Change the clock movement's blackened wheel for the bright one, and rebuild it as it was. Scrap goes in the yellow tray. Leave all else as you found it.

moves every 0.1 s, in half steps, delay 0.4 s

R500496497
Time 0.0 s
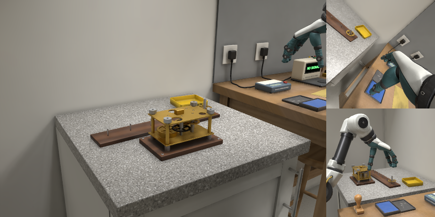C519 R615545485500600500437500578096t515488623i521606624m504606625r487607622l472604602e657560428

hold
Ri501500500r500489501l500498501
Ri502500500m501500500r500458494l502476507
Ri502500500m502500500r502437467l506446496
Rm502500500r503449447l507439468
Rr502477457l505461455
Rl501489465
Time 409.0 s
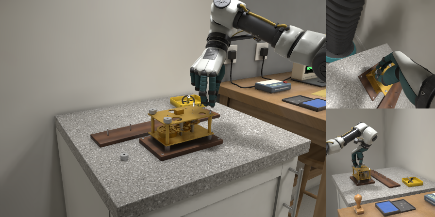C519 R533563435500600499449499414013t515531624i524558625m506559626r490542558l478541552e595528400

R502516496
R500514497
R500508497
R500502497
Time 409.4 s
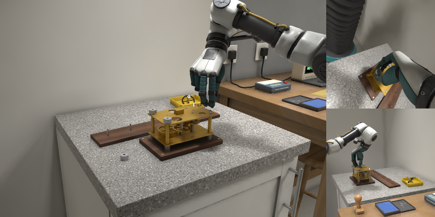C519 R533564435500600500450500414013t515531624i524558625m506559626r490542558l478541552e594529400

hold
hold
hold
hold
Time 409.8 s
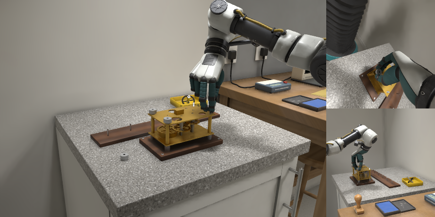C519 R533567435500600500451500413013t515531624i524558625m506559626r490542558l478541552e593529399

R502496496
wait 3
R502500499t501514496i498493498m500494498
R503502500500504500500t502520493i498490496m500491496
R503502500500524500500t502521493i498489496r500501499
R503498498500548500500m499490496l500500499
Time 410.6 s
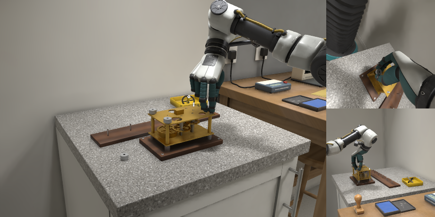C519 R533567435500600500451500413013t515531624i524558625m506559626r490542558l478541552e594529399

R503496498500580500500
R504496499500602500500r500501499
R503496498500608500500
R503496498501602502500
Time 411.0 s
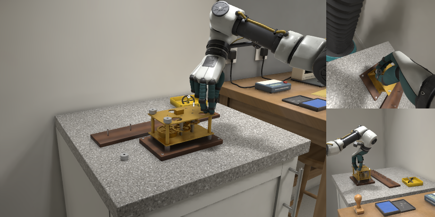C519 R533568435501600500440500420012t515533624i524558625m507559626r490543557l478541552e599530399

R502496496501596502500t504518493i497487495m500488494l501501500
R502496496501594502500
R501496494500592500500
R501496494500596500500
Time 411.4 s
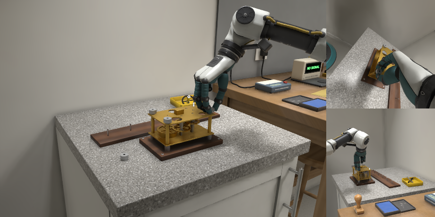C519 R534568435501600500404501473011t513534624i525559626m506559626r490543556l478541551e621526399

R501496494502602499500
R501496494502610499500
R499496496502616499500
R499496496502620499500
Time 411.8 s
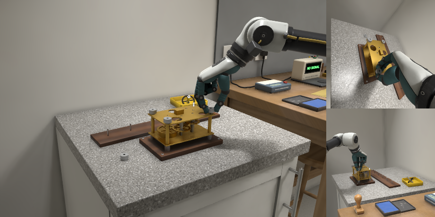C519 R534568435500600499406501534011t514534624i525559626m506559626r490543556l478542551e629528394

R499496496502622499500t503519494m499490496
R499496496502620499500
R499496496499620498500
R499494496499606498500
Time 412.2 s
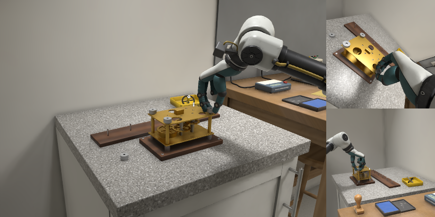C519 R534568435500600499453500588011t515533624i525559626m507558625r490543556l478542551e611549376

R499494496500584497500t503518494i497488496m500492496
R502494496502536499500t501508497i498495498m500496498
R502494496502486499500t500499500i500501500m500501500
R502496496500436500500t500497500i500503500m500502500
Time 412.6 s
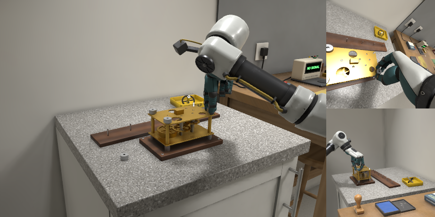C519 R534568435499600499527501596011t515533624i525559626m506558626r490543556l478542551e584554366

R502496496500406500500t500496500i500504500m500504500
R502496499500388500500t500495500i500505499m500507499r500499502l500499501
R502496499500382500500t500498500i499504499m500506499r500498506l501498505
R500496497500380500500i499502500m500503500r500499504l500499503
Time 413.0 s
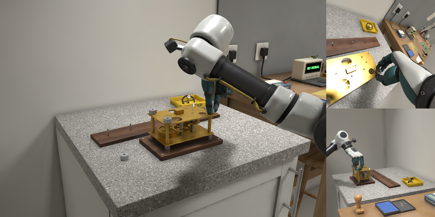C519 R534568435500600500527500596015t515531624i525561626m506560626r490543556l478542551e584554365

R499496496498382501500t500501500r500497504l500498505
R498496497498384501500r500499504l500499504
R498496497498388501500i500499500r500499504
R498496497500394503500r500500502
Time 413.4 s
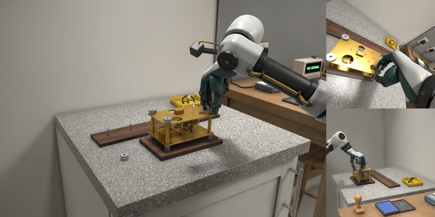C519 R534568435501600500454501589024t515527624i524566625m506566625r490542561l479540555e610549376

R499496498498402504500r500500502l500500501
R498496501498406501500
R498496501498408501500
R497496500498408501500
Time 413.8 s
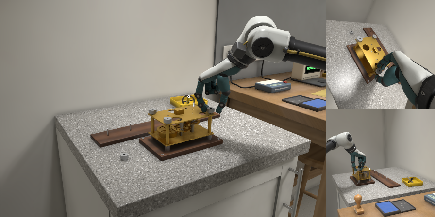C519 R534568435501600501406501535023t515528624i524565625m506566626r490540565l478539559e628529393

R497496500498402501500
R496496498500392500500
R496496498500392500500t500505500i500495500m500494500
R498496497500408500500
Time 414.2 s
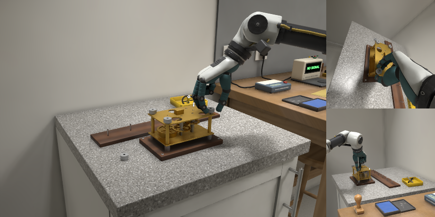C519 R534568435501600500403501475023t515528624i524565625m506566626r490540566l478539559e622525399

R499496496500446500500i500495500m500494500
R502498496502500499500t500499500i500499500m500494500
R503498498500550497500t500507498i499497499m500497498
R506498498500590497500t501515495i499494498m500496497r500500497l501500498
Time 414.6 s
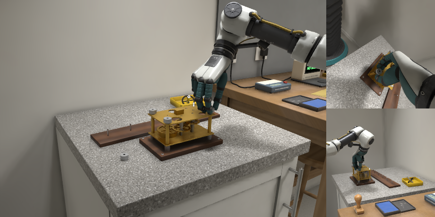C519 R534567435499600500439500421016t515531624i524562626m506562626r490540566l478539559e599529399

R504496499500606500500t502522492i498491496m500492495
R503496498501606502500t503519494i499491497r500500497l501501497
R502496496501600502500i498490496m500489495r500500497
R499496496500596500500r500500497l501500498
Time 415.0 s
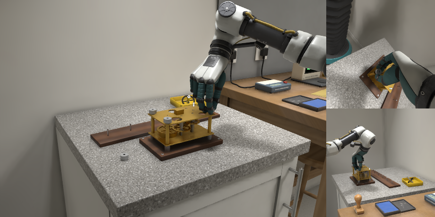C519 R534568435501600500425501434013t514532624i524560625m506560625r490540565l478539559e606529399

R499496496500592500500r500500497l500500498
R499496496501594502500r500500497l500500498
R499496496501600502500
R500496497501608502500t504517494r500501497l500501498
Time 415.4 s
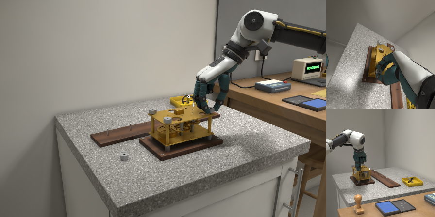C519 R534568435501600500400501495012t514534624i524561625m507561625r490540561l479540556e626524398

R500496497502614499500
R500496497502618499500
R499496496502620499500r499501499l500501498
R500496497502620499500
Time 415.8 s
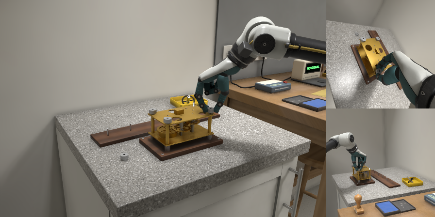C519 R534568435500600499416501555012t515534624i524561625m507560625r490540558l479540553e626535389

R500496497500622497500
R500496497500618497500r500502499
R499494496502596499500
R500494497502572499500
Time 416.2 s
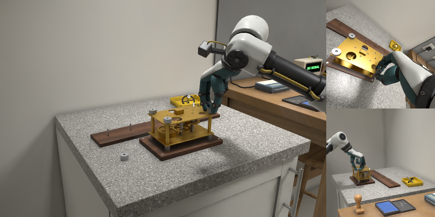C519 R534568435499600499488501599012t516534624i524561625m507559625r490542556l478542551e601553371

R500492497502540499500
R500490497
R500490497
R500490497500500500500
